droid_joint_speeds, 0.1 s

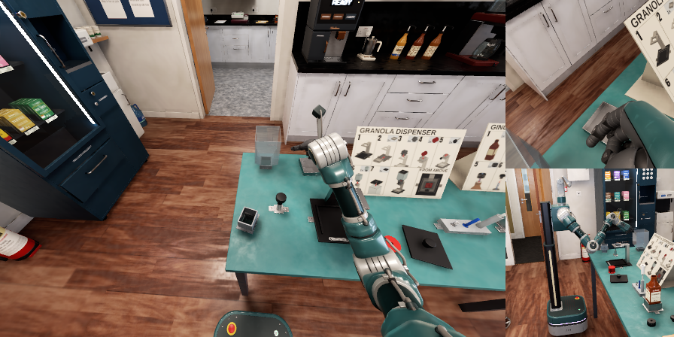R joints 35 24 -22 113 10 -91 107, 635 -140 240, 59 51 -63, 50 -84 -21, 30, tips 15 16 124, 16 77 125, 6 44 75, -10 41 66, -21 39 60. Torso joints 681. Base. Camera 133 3 643, 69 5 -73, 7 -100 0

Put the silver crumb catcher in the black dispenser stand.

[0.14, -0.29, -0.33, -0.82, -0.64, 0.00, 0.20, 0.82, 0.000, 0.028, 0.001, 0.000, -0.030, 0.001, 0.000, 0.000, 0.000, 0.000, 0.000, 0.000, 0.000, 0.000, 0.000, 0.000, 0.000, 0.000, 0.00]
